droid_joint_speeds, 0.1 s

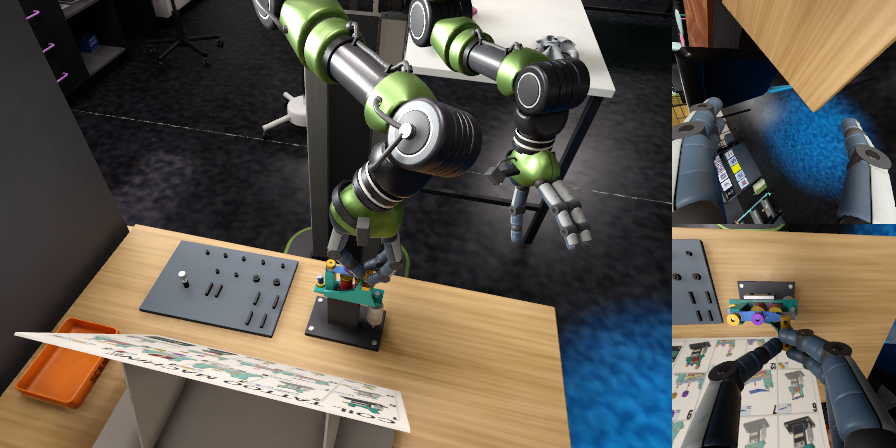R joints -41 44 44 -31 -109 -58, 566 134 1041, 0 6 -100, -7 100 6, 0, tips 0 -10 144, 12 3 144, -12 9 146. L joints 29 -16 118 0 -97 0, 412 404 1009, 61 33 -72, -63 -34 -70, 126, tips 0 75 145, 12 -74 147, -12 -74 147. Torso joints 816. Base. Camera 952 165 1533, -68 -13 -72, -20 98 1

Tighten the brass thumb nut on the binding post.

[0.01, -0.02, 0.05, 0.04, -0.06, 0.07, 1.00, 0.000, -0.031, 0.010, 0.000, 0.015, 0.000, 0.000, 0.034, 0.010, -0.01, 0.00, 0.01, 0.00, 0.00, 0.00, 0.00, 0.000, 0.000, 0.000, 0.000, 0.000, 0.000, 0.000, 0.000, 0.000, 0.000, 0.000, 0.000, 0.00]
